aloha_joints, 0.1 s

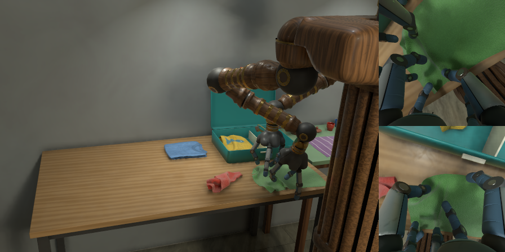R joints 17 82 -119 105 -107 65 39, 529 38 50, 0 0 -100, -56 -83 0, 42, tips 0 -50 179, 90 0 179, 0 12 179, -116 0 176. L joints 15 79 -135 134 -148 84 48, 383 34 50, 36 2 -93, 5 -100 0, 42, tips 0 12 179, 62 0 179, 0 -49 179, -113 0 177. Torso joints 410. Base. Camera -897 902 872, 89 -28 -37, -29 -96 3
[0.270, 1.372, -2.363, 2.344, -2.575, 1.472, 0.841, 0.21, 0.000, 0.012, 0.179, 0.062, 0.000, 0.179, 0.000, -0.049, 0.179, -0.113, 0.000, 0.177, 0.290, 1.424, -2.080, 1.830, -1.875, 1.129, 0.676, 0.22, 0.000, -0.050, 0.179, 0.090, 0.000, 0.179, 0.000, 0.012, 0.179, -0.116, 0.000, 0.176, 0.410, 0.000, 0.000, 0.000]

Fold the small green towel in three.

[0.252, 1.360, -2.359, 2.320, -2.568, 1.474, 0.838, 0.22, 0.000, 0.012, 0.179, 0.063, 0.000, 0.179, 0.000, -0.050, 0.179, -0.113, 0.000, 0.177, 0.307, 1.421, -2.093, 1.844, -1.892, 1.116, 0.672, 0.22, 0.000, -0.050, 0.179, 0.090, 0.000, 0.179, 0.000, 0.012, 0.179, -0.116, 0.000, 0.176, 0.410, 0.000, 0.000, 0.000]
